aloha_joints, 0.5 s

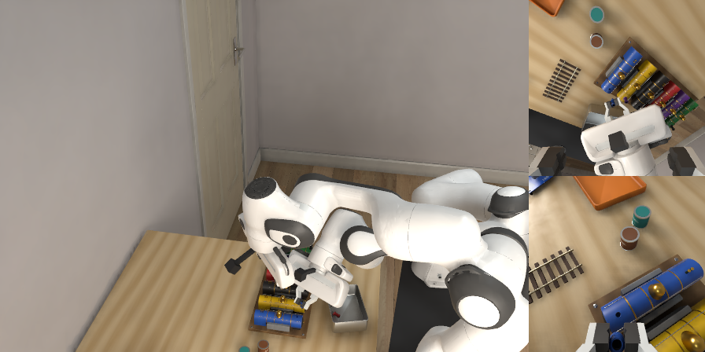R joints -43 -71 92 133 126 59 100, 411 136 91, 31 68 -67, 91 -41 0, 11. L joints 12 -24 1 130 12 72 54, 475 227 288, 0 -20 -98, 70 -70 14, 80. Camera 169 1212 1248, 25 -79 -56, -96 -30 -2
[0.208, -0.421, 0.019, 2.270, 0.214, 1.257, 0.938, 1.00, -0.751, -1.239, 1.599, 2.324, 2.195, 1.021, 1.739, 0.13]

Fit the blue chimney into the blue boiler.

[0.208, -0.420, 0.018, 2.270, 0.214, 1.257, 0.937, 1.00, -0.773, -1.242, 1.617, 2.299, 2.208, 1.012, 1.737, 0.00]
